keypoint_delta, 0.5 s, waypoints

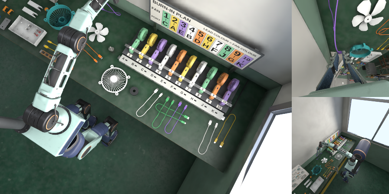R -323 1030 819, -55 76 36, -28 24 -93, 15. Base. Camera 1232, -1 98 20, 100 1 0

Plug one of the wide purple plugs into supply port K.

R483336465540522499567524530 B500500500
